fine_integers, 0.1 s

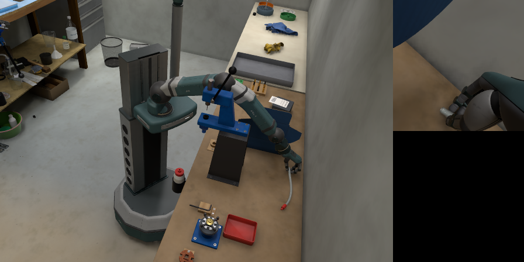R 675 382 18, 5 1 -100, 85 53 5, 6, tips 16 36 125, 22 56 125, 4 59 125. Base. Camera 1119 -749 1169, -54 52 -66, 64 77 9
67489,38178,1845,15067,27127,516,630,1564,3624,12451,2157,5567,12538,376,5941,12489,0,0,0

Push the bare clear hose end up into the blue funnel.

67493,38192,1528,15072,27116,503,0,1564,3824,12351,2057,5567,12438,376,5841,12489,-5,0,-3
